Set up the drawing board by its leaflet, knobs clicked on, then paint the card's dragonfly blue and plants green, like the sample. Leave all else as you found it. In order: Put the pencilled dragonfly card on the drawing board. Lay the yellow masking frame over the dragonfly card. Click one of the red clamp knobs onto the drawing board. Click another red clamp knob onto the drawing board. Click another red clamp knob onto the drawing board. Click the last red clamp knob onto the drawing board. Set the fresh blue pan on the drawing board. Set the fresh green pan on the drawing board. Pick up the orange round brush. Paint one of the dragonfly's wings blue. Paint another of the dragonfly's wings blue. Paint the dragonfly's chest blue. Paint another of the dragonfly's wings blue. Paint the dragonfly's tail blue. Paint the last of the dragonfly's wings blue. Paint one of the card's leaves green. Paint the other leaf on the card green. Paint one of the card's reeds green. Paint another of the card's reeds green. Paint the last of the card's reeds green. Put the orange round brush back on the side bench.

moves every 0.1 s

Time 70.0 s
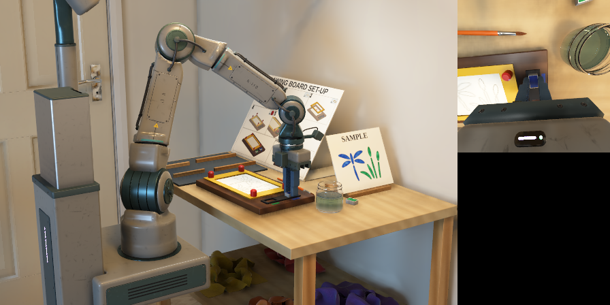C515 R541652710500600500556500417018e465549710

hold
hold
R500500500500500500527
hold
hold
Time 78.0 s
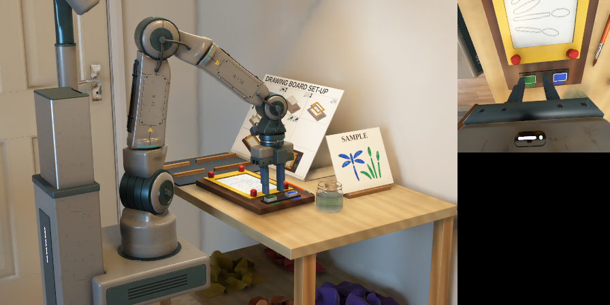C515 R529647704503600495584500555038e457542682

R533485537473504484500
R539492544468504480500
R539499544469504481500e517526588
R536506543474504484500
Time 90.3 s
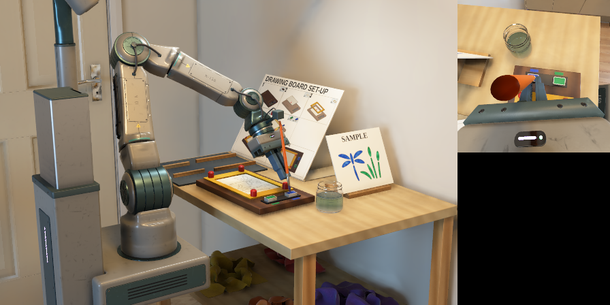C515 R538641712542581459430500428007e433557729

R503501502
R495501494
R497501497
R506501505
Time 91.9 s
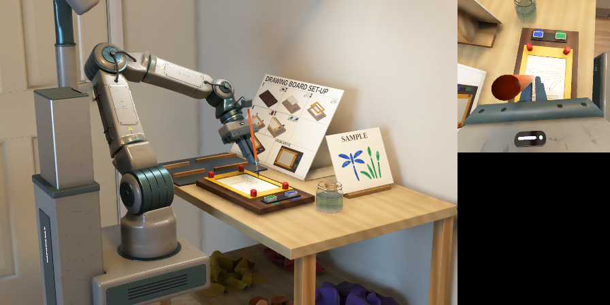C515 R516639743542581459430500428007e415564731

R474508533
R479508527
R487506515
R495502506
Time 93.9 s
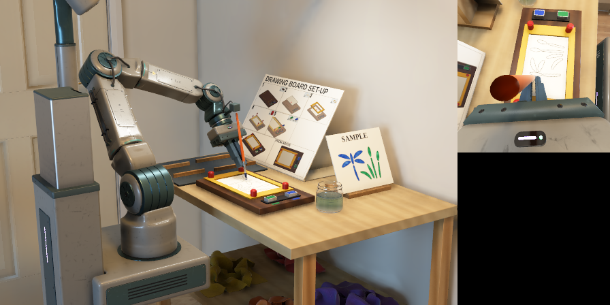C515 R509643753542581459430500429007e411570735

R502502511
R501502511
R499502511
R498502512
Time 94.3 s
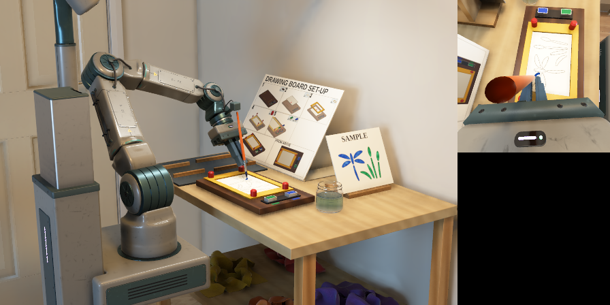C515 R509644757542580458430500429007e412571738

R496502512
R495502511
R493501509
R493501508
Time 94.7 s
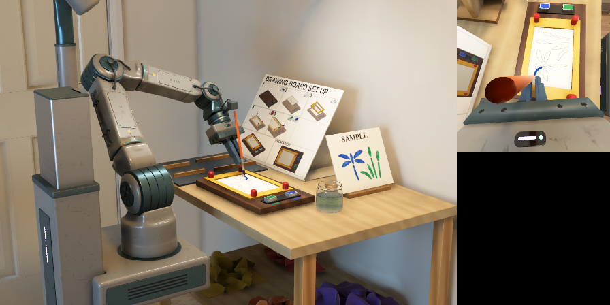C515 R507644761543580458430500428007e411573739

R495498504
R498496500
R501495492
R504497484
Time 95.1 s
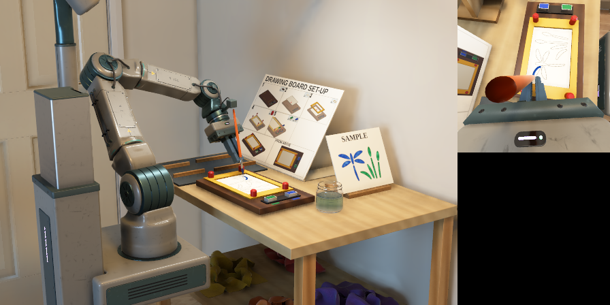C515 R507642759542581459430500428007e411572737

R505499479
R505501480
R503504487
R501506495
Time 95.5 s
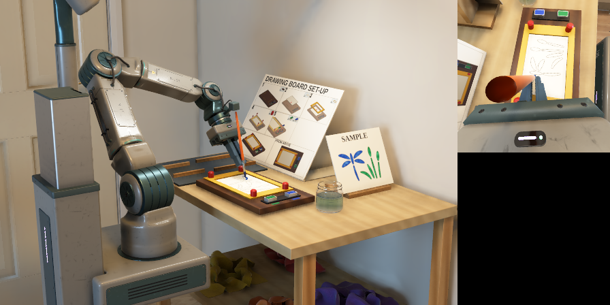C515 R508643753542581459430500428007e411569735

R499505503
R498502507
R498502511
R498502512
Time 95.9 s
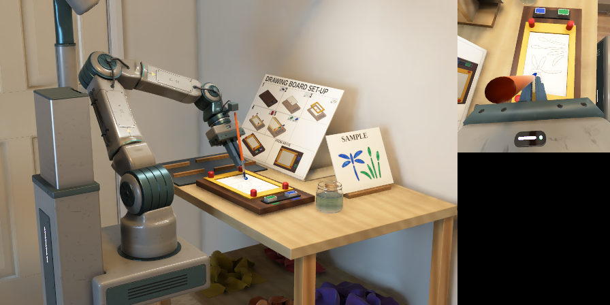C515 R508644755542580458430500429007e410571736

R498502512
R498501512
R498501512
R498501510
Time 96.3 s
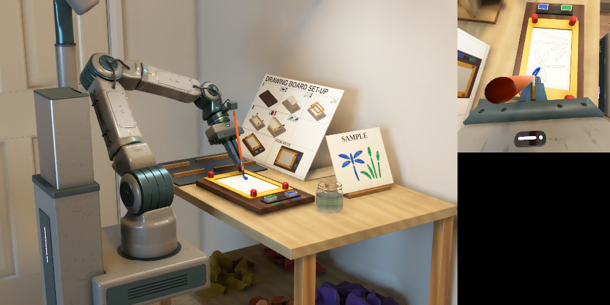C515 R507644759542580458430500429007e411572738

R499499507
R500496503
R502495495
R503496488
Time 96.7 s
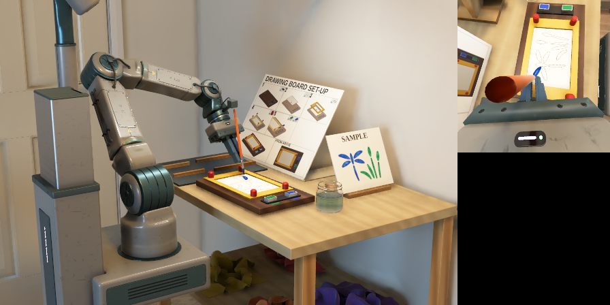C515 R508642759542581459430500428007e411571737

R504499485
R504501485
R503504490
R501506497
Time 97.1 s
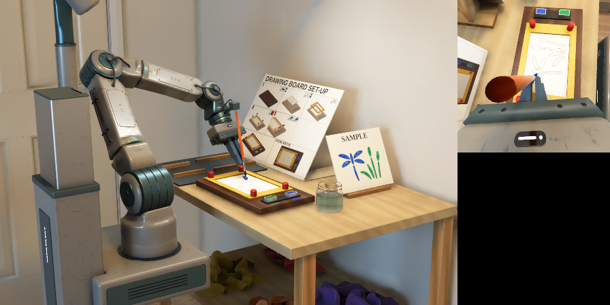C515 R509643754542581459430500428007e411570735

R500505503
R500502506
R500502509
R499501510
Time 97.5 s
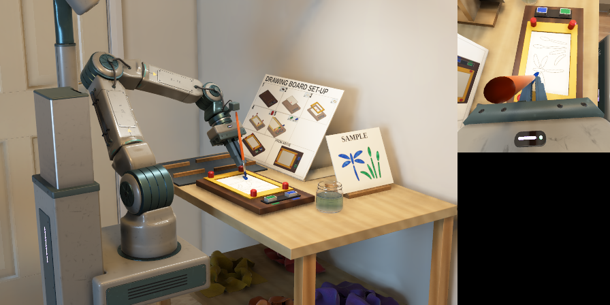C515 R509644756542580458430499429007e411571737

R498501510
R497502508
hold
hold
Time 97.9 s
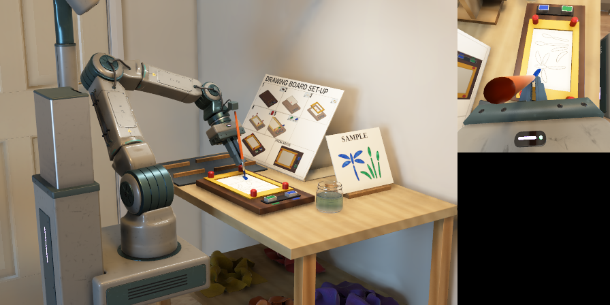C515 R508644759543580458430500429007e411572738

hold
R499498502
R499496500
R499495493
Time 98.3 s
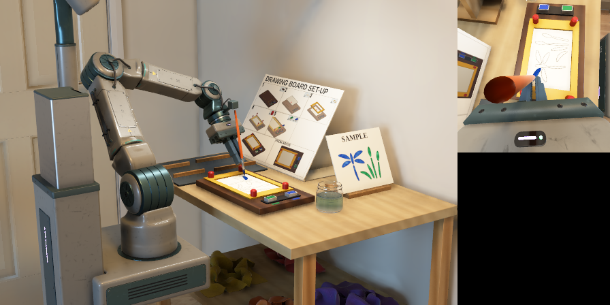C515 R508643759542581459430500428007e411571737

R498496484
R497499480
R498502480
R499504488
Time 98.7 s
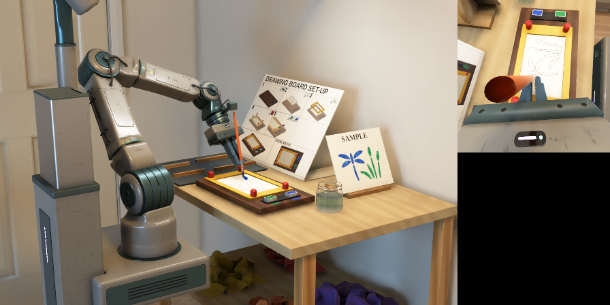C515 R507643751542581459430500428007e410569733

R499505495
R496504501
R493502504
R490501506
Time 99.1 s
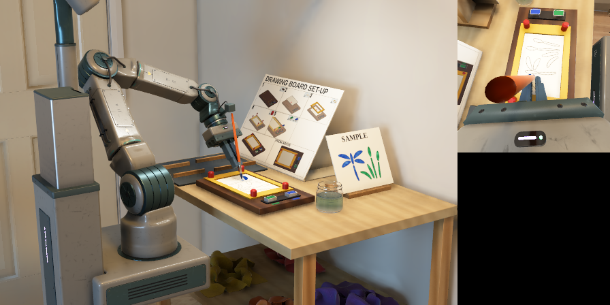C515 R505644752543580459430500428007e408569733

R490502507
R491501507
R491501508
R491501509
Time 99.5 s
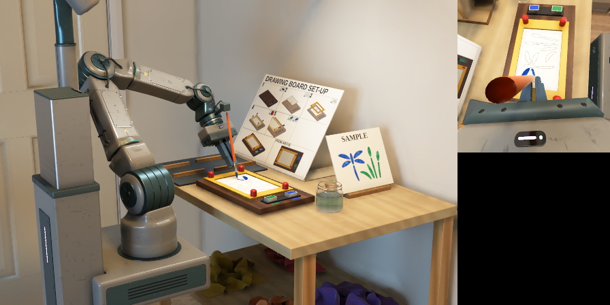C515 R502644754543580458430500428007e406570733

R492501508
R495498505
R499496502
R507495496
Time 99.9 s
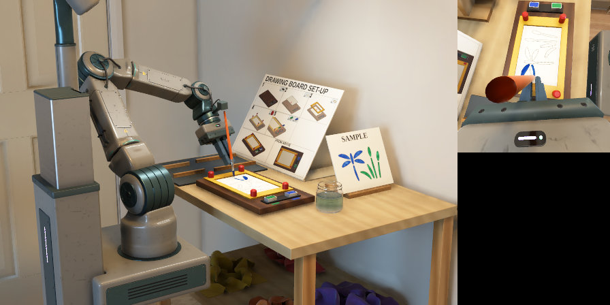C515 R500643756542581459430500428007e406570732

R513496491
R516499489
R515502490
R509505493
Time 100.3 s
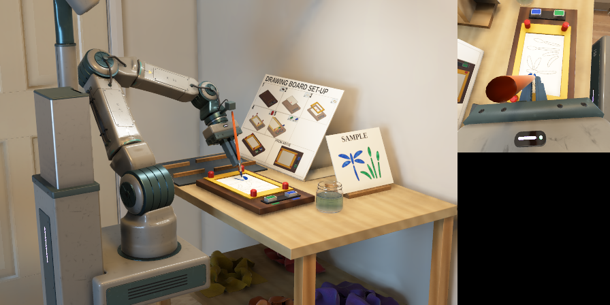C515 R506643752542581459430500428007e409569733

R504506498
R499504503
R497501507
R494501508
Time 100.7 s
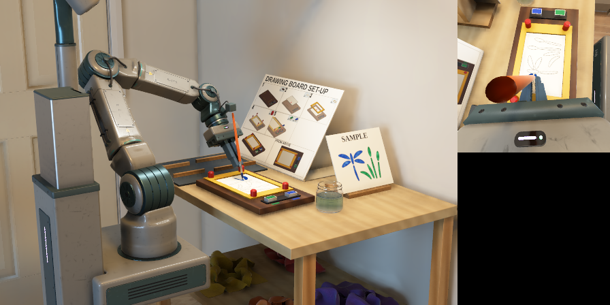C515 R506644753542580458430500429007e409570734

R492501508
R491501506
R491501506
R491501504
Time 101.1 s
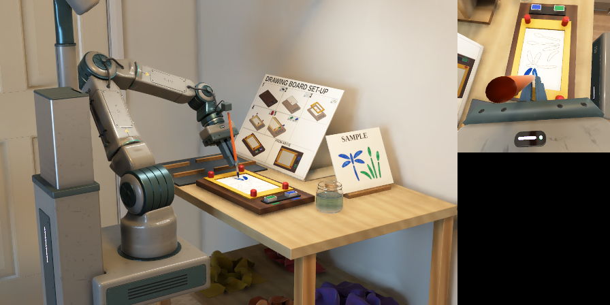C515 R503644755543580459430500428007e407570734

R491501503
R494498501
R498496499
R509496493
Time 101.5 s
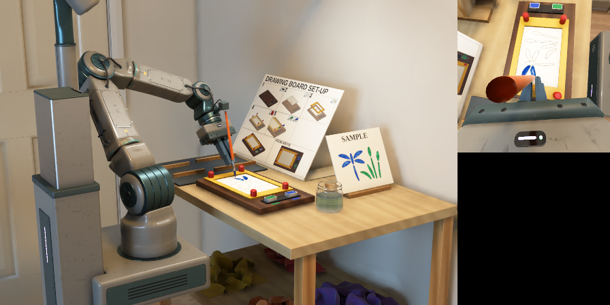C515 R501643756542581459430500428007e406570732

R516499488
R514503490
R505505496
R497503503
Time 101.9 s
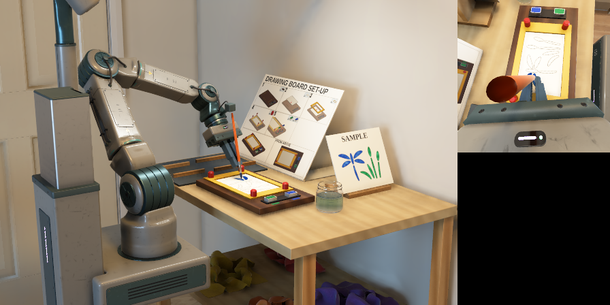C515 R506644752542581459430500428007e409569733

R493501505
R491501507
R491501506
R494501504
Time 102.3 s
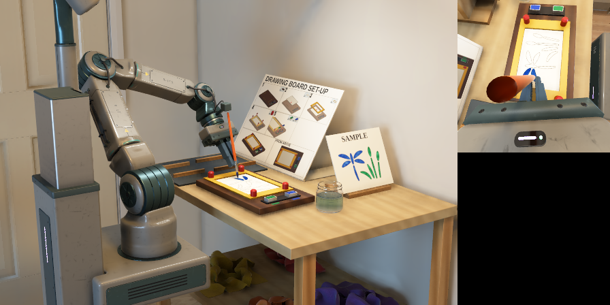C515 R503644754543580459430500428007e407570733

R497501502
hold
hold
R504487496
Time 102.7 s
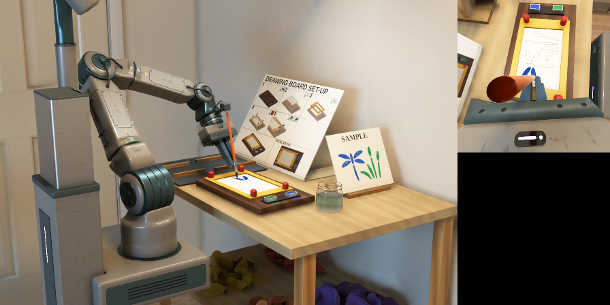C515 R502643755543580459430500428007e407570733

R510473491501500501500
R522467480
R533471471501500501500
R543480462501500502500
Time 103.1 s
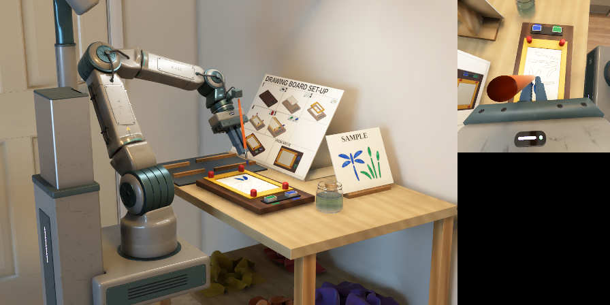C515 R512631746541582460430500428007e412563728

R548488457502500502500
R550493455
R550494455501500501500
R550493455502500501500
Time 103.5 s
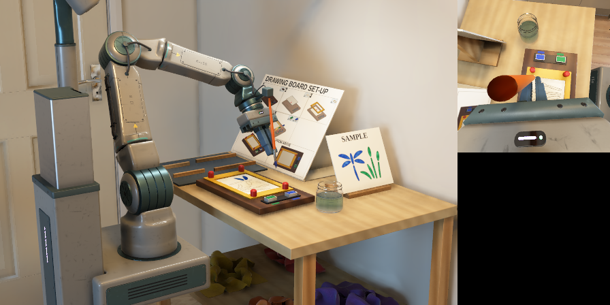C515 R532628728538584462430499428007e427556725

R550493455502500501500e544485487
R550494456502500501500e545487486
R550495457501500501500
R547496459501500501500
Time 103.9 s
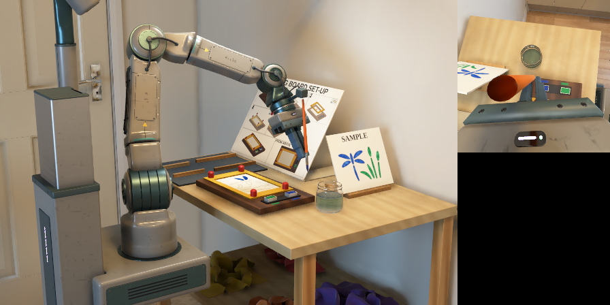C515 R550626712537586464430500429007e445551720

R541497463
R534499470501500500500
R527501478
R515501488
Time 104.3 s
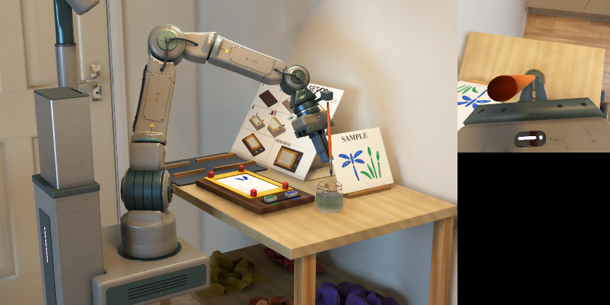C515 R565626698535587465430500429007e459551717

R506500496
R500500500
hold
hold
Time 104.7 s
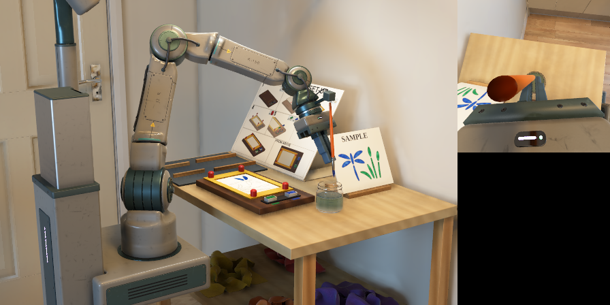C515 R566626698536586465430500429007e460551717

hold
R500508500
R501518500
R502526499
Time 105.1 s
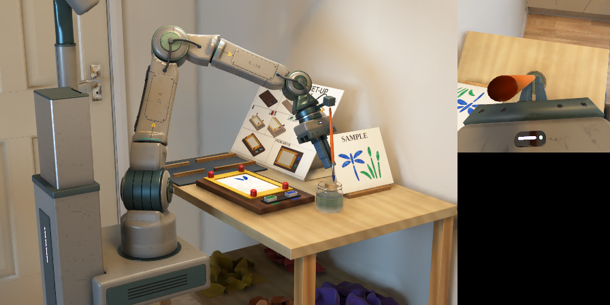C515 R566629697536586465430500429007e461552719

R502529499
R502530498
R501529499
R500521500501499500500
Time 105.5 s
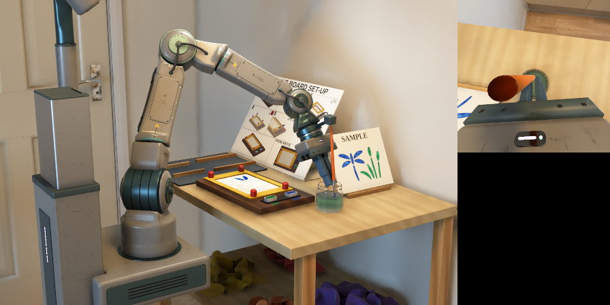C515 R567641697536586464430500429007e465555723

R500512500
R500505500
R500500500
R500489501
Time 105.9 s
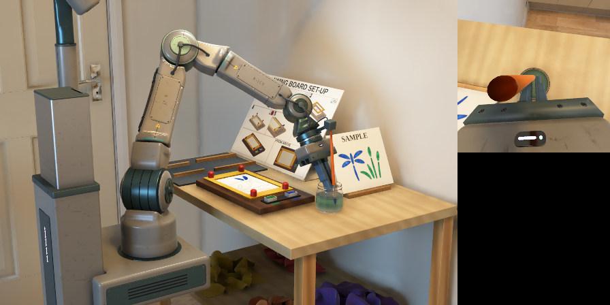C515 R567644697536587465430500428007e466555723

R500477501
R499470501
R498468501
R498468501
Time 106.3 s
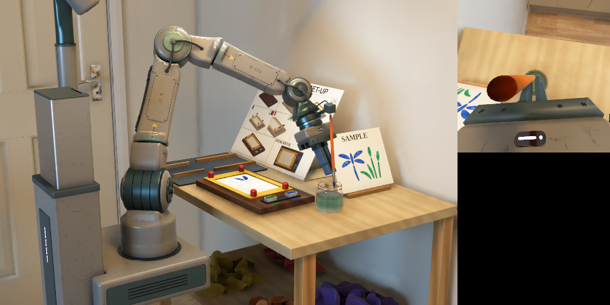C515 R566632698536587466430501428007e462552719

R496471502
R485482508498500499500
R472494515497500498500
R460507522496500497500
